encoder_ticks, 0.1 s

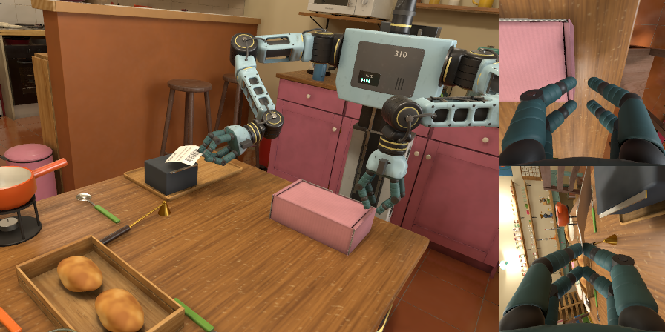R joints 85 51 -124 109 -2 -80 -57, 581 -316 148, 85 -42 -32, -28 14 -95, 0, tips 18 -4 130, 19 5 131, -19 6 130, -19 -4 130. L joints 83 37 -93 93 84 -82 -37, 494 138 134, 0 0 -100, 7 100 0, 13, tips 18 15 131, 19 -15 131, -19 -15 131, -19 15 131. Torso joints 692. Base. Camera 1305 266 521, -79 -47 -39, -55 83 10
3013,2628,639,3286,2022,1136,1398,0,18,-4,130,19,5,131,-19,6,130,-19,-4,130,2988,2465,986,3110,2998,1110,1629,13,18,15,131,19,-15,131,-19,-15,131,-19,15,131,692,0,0,2048

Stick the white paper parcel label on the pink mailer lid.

3041,2718,635,3372,1933,1247,1341,0,18,24,111,19,-34,97,-19,-32,98,-19,34,97,2988,2465,986,3110,2998,1110,1629,14,18,15,131,19,-15,131,-19,-15,131,-19,15,131,691,0,0,2048
